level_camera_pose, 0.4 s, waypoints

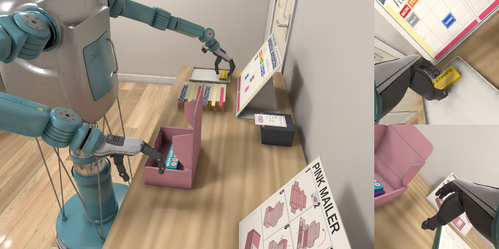R -108 513 553, 34 94 1, 94 -34 2, 80, tips 15 -1 125, 21 94 125, 4 94 125. L 203 663 1505, 0 100 0, -99 0 14, 47, tips 15 -16 124, 21 -78 125, 4 -78 125. Base. Camera 1489, 0 56 83, 100 -1 0
R473628388534594501594466502080t500500500i500500500m500500500 L551666626500600500401500514047t500500500i500500500m500500500 B500500500

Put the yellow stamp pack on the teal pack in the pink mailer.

Rm501500500 L551667626500600500401500514046t500497500i500502500m500502500
